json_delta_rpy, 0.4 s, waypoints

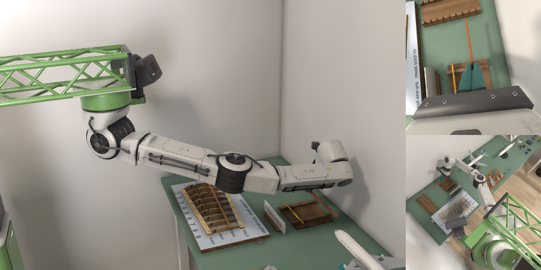R 962 -54 89, 1 57 -82, 100 0 1, 5. Base. Camera 282 -1172 841, 25 89 -39, 96 -29 -5

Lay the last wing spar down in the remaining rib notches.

{"arm": {"position": {"x": -131.2, "y": 53.9, "z": 13.3}, "rotation": {"roll": 0.7, "pitch": 0.1, "yaw": 11.2}, "grip": 0.00}, "base": {"forward": 0.1, "left": 0.0, "turn_left": 0.0}}
